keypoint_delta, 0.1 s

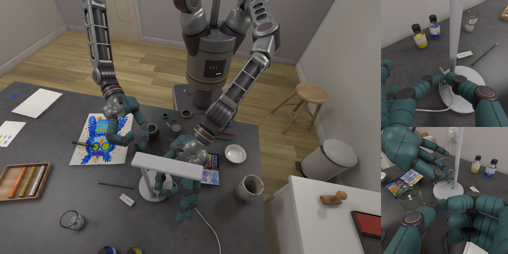R -172 651 410, 52 42 -74, -82 1 -57, 0, tips 0 -1 232, 37 17 174, 0 19 174, -37 18 173. L -61 683 239, -56 61 -56, -67 6 74, 0, tips 0 16 233, 37 -132 228, 0 -12 235, -37 -131 229. Camera 756, 5 78 62, 100 -6 0

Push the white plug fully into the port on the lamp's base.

R502487450499531522501531520t500502500i500500500m500499499r500500500 L500501500499500500499500500t500494498i500499500m500509497r500500500
